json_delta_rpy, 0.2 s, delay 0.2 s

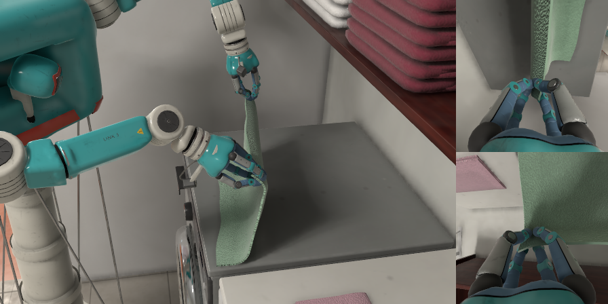R 608 143 1060, 69 49 -53, -11 80 59, 3, tips 0 -10 125, 12 0 127, 0 7 128, -9 0 126. L 399 445 1066, 23 17 -96, -13 -97 -20, 3, tips 0 7 123, 3 0 123, 0 -9 125, -12 0 126. Camera 1036 -570 1619, -49 70 -52, 82 58 0

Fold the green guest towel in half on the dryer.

{"right": {"position": {"x": 7.0, "y": 5.2, "z": -25.3}, "rotation": {"roll": 2.2, "pitch": -3.0, "yaw": -0.8}, "grip": 0.00}, "left": {"position": {"x": 11.8, "y": 7.7, "z": -24.4}, "rotation": {"roll": 1.6, "pitch": -2.6, "yaw": -1.3}, "grip": 0.00}}
